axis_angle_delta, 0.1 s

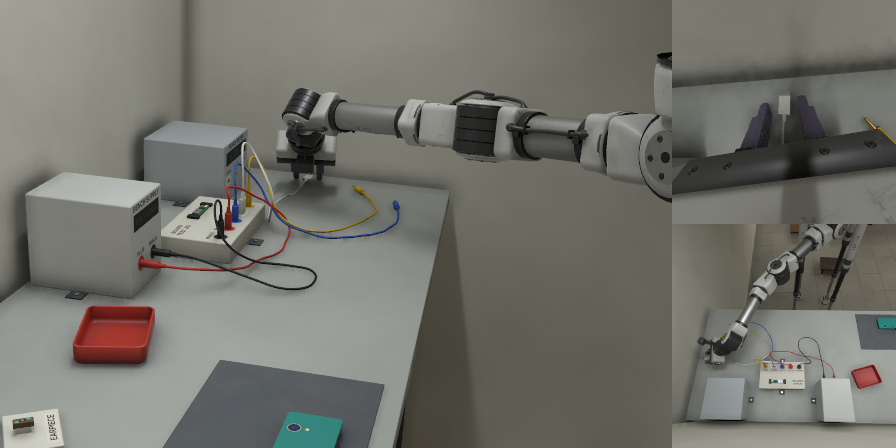R 914 -480 20, 21 -67 -71, -95 -32 1, 35. Camera 303 1064 524, 31 -89 -34, -93 -35 6

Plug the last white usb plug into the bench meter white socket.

position: -0.1 -0.1 -0.4
